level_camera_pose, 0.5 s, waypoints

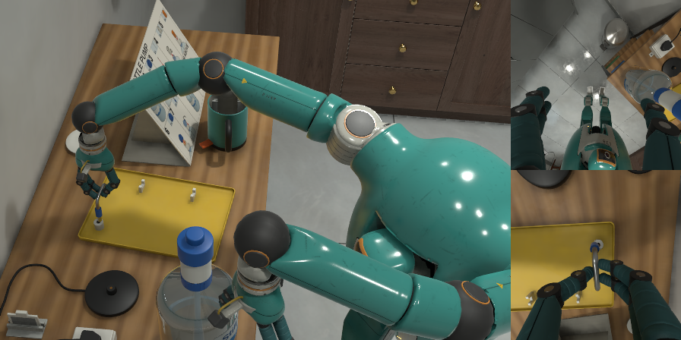R -327 1249 1128, -1 100 -2, -98 -1 19, 3, tips 0 -10 145, 12 10 147, -12 11 146. L 36 922 547, 0 100 0, -62 0 79, 126, tips 0 75 145, 12 -74 147, -12 -74 147. Base. Camera 1364, 3 72 70, 100 -4 0
R418812532499600498402499519003t500500500i500500500m500500500 L509730387500600500438500579126t500500500i500500500m500500500 B500500500

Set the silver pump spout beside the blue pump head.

R444779507500600498401500513000t500514493i500487494m500489495
